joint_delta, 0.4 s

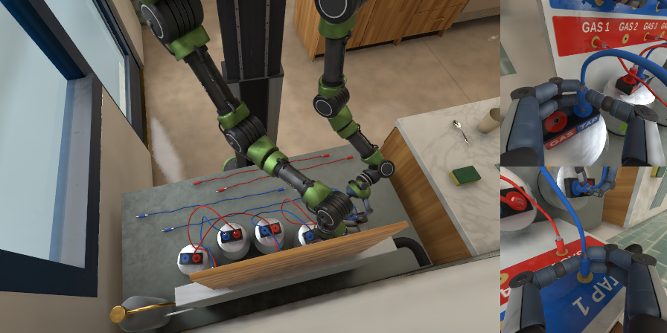R joints -36 35 63 -7 -90 -57, 595 208 329, 11 62 -78, -14 78 61, 6, tips 0 -11 126, 12 11 130, -12 13 130. L joints 41 3 60 74 -99 -27, 516 292 218, 90 -41 -16, -42 -90 -8, 6, tips 0 10 125, 12 -12 130, -12 -13 131. Torso joints 821. Base. Camera 764 -106 1250, -46 4 -89, 14 99 -3

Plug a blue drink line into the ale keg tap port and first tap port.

R505519467501514497494t500514491i500488493m500486492 L499514463497507479494t500488492i500513493m500514492 B500500500
